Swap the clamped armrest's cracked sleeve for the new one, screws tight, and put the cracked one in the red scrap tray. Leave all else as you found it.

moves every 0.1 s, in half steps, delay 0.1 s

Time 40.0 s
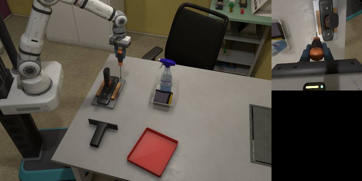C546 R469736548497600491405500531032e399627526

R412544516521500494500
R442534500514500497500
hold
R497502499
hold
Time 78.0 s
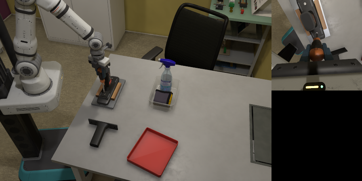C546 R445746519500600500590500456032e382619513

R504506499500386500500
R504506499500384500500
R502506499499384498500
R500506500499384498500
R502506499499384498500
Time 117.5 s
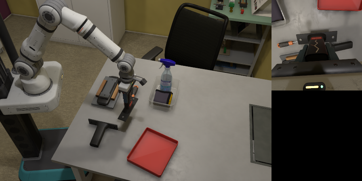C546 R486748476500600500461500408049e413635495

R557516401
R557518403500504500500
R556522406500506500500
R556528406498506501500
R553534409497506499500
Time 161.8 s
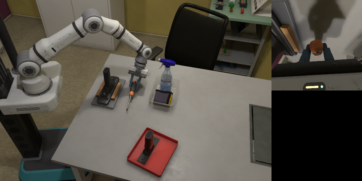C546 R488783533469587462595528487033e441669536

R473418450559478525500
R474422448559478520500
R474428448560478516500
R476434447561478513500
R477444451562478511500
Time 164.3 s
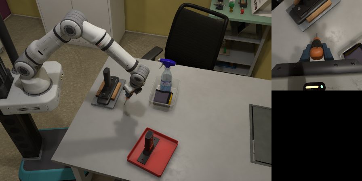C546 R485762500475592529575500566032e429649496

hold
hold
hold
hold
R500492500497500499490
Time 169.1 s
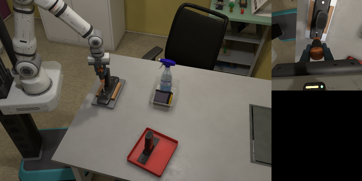C546 R446743519500600499600500502032e380619513

hold
hold
R499506498500500500490
R499504498500506500500
R500504500500544500500
R500504500500584500500
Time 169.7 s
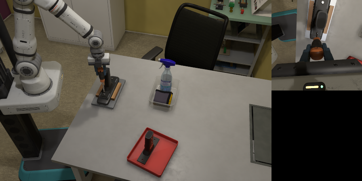C546 R446743519500600500600500499031e380619513

R500504500500608500500
R500504500500612500500
R500504500500614500500
R499504498500614500500
R499504498500614500500
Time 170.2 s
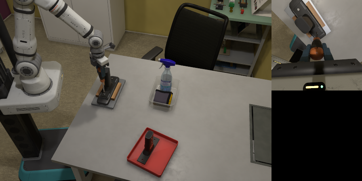C546 R446743519500600500558500419031e380619513

R499504498500614500500
R499504498500614500500
R499504498500614500500
R499504498500614500500
R502504499498614501500
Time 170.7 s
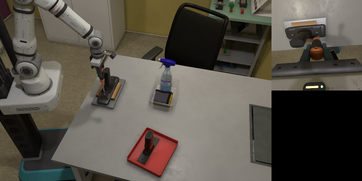C546 R446743519500600501464501407031e380619513

R500504500498612501500
R499504498498612501500
R499504496500614500500
R499504496500614500500
R499504498498614501500
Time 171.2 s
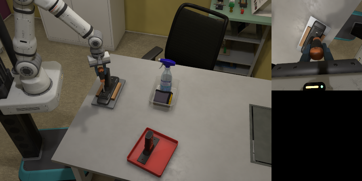C546 R446744519500600501402500478031e380619513

R499504498498614501500
R499504498499614503500
R499504498499614503500
R499504498499614503500
R497504499498606501500
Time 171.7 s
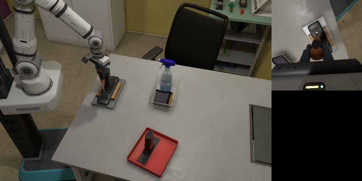C546 R446744519500600500428500569031e380619513

R497504499500570500500
hold
hold
hold
R500494500
R500488500499494503500
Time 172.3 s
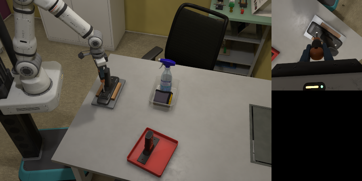C546 R446744519501600500461500592031e380619513

R500486500499456503500
R498494501500416500500
R500498500500392500500
R500500500500388500500
R500500500500388500500
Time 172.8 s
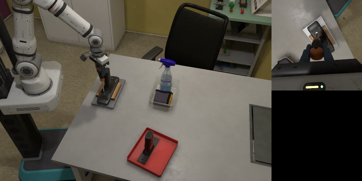C546 R446742519500600500423500563031e379619513

R500500500500388500500
R500498500500388500500
R500498500500388500500
R500500500500386500500
R497500499500386500500
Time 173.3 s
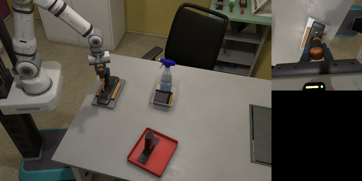C546 R446742519500600500404500471031e379619513

R497500499500388500500
R500498500500388500500
R500498500500386500500
R500500500497386499500
R500500500497388499500
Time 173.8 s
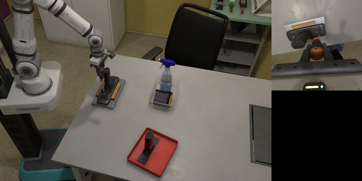C546 R446742519499600500473500404031e379618513

R500500500500388500500
R500500500500386500500
R499500498500386500500
R500498500498388501500
R500498500498388501500
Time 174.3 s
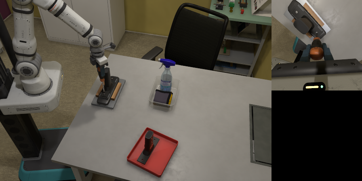C546 R446742519500600500566500425031e379618513

R500500500500386500500
R500500500500386500500
R500498500500388500500
R500500500500394500500
R499510498500432500500
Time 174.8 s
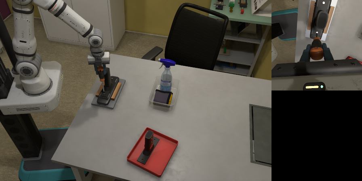C546 R446742519500600500599501514031e379619513

R499518498500480500500
R500514500500540500500
R500506500500584500500
R498506501500608500500
R500506500500614500500
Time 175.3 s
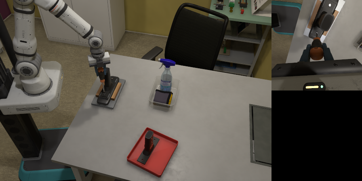C546 R446744519500600500599500516031e380619513

R500506500500614500500
R500506500500616500500
R500506500500616500500
R500506500500616500500
R499506498500614500500
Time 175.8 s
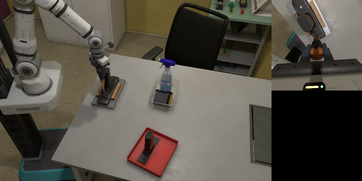C546 R446744519500600500568500426031e380619513

R501506497500614500500
R501506497500616500500
R500506500498616501500
R500506500498614501500
R499504498498614501500
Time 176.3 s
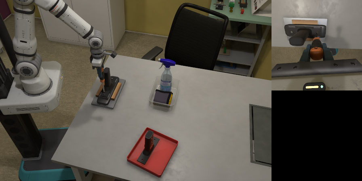C546 R446744519500600501475501403031e381619513

R499504498500616500500
R499504498500616500500
R499504498498614501500
R499504498498614501500
R499504498498616501500
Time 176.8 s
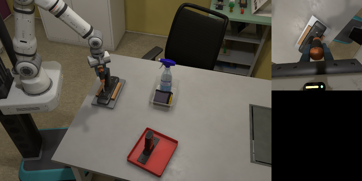C546 R446744519500600501405500468031e380619513

R499504498500616500500
R499504498501614502500
R499504498501614502500
R499504498499616503500
R497504499499608503500
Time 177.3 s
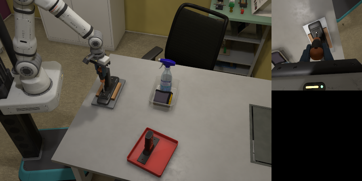C546 R446744519500600501421500561031e380619513

R497504499498572501500
hold
hold
hold
R499494498
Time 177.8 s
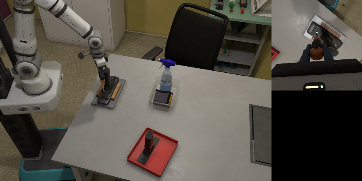C546 R446744519501600500461500592031e380619513

R499488498499494503500
R500486500499458503500
R500492500500416500500
R501498502500392500500
R500500500500388500500
